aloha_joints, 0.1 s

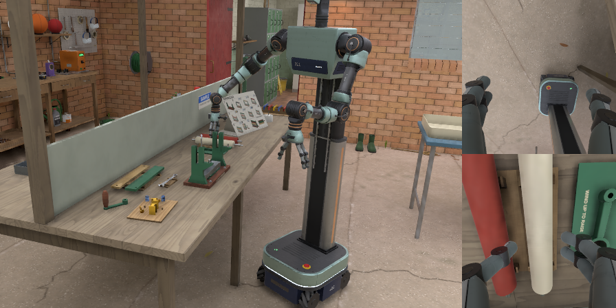R joints -30 57 64 76 -49 -60, 210 -639 83, 0 0 -100, 86 50 0, 60, tips 0 -39 145, 12 38 146, -12 38 146. L joints 15 -1 90 -1 -104 90, 508 242 203, 0 0 -100, 0 -100 0, 126, tips 0 75 145, 12 -74 147, -12 -74 147. Torso joints 942. Base. Camera 1919 1356 800, -65 -70 -31, -74 67 3
[0.264, -0.011, 1.570, -0.016, -1.824, 1.568, 1.00, 0.000, 0.075, 0.145, 0.012, -0.074, 0.147, -0.012, -0.074, 0.147, -0.522, 0.999, 1.111, 1.321, -0.849, -1.053, 0.47, 0.000, -0.039, 0.145, 0.012, 0.038, 0.146, -0.012, 0.038, 0.146, 0.942, 0.000, 0.000, 0.000]

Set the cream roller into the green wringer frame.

[0.265, -0.011, 1.568, -0.016, -1.823, 1.568, 1.00, 0.000, 0.075, 0.145, 0.012, -0.074, 0.147, -0.012, -0.074, 0.147, -0.386, 0.893, 0.971, 1.227, -0.870, -1.135, 0.47, 0.000, -0.039, 0.145, 0.012, 0.038, 0.146, -0.012, 0.038, 0.146, 0.942, 0.000, 0.000, 0.000]
